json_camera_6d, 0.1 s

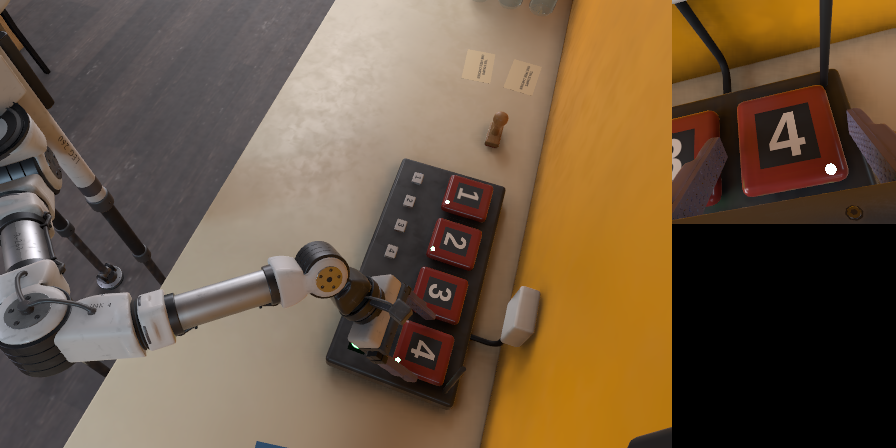R 131 192 793, 68 58 46, -36 80 -48, 97. Camera 854, 0 -52 -86
{"arm": {"position": [0.131, 0.192, 0.793], "rotation": [0.642, -0.161, -0.750, -0.359, 0.801, -0.479], "gripper": 0.097}}

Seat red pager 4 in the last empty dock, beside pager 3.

{"arm": {"position": [0.090, 0.158, 0.768], "rotation": [0.643, -0.155, -0.750, -0.359, 0.805, -0.473], "gripper": 0.110}}
